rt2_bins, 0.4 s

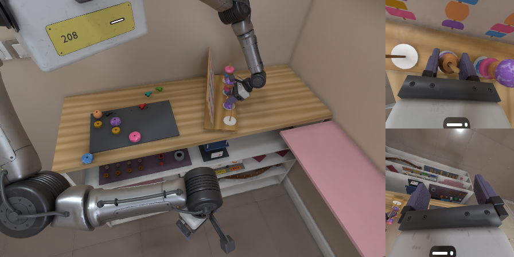R 506 -43 1081, 0 0 -100, 0 -100 0, 94. L 146 539 921, -49 -45 -74, -68 74 0, 42. Base. Camera 630 -195 1679, -46 45 -76, 69 73 1

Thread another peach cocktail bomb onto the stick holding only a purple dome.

0 128 128 128 128 128 128 0 128 128 124 127 128 128 107 128 128 128
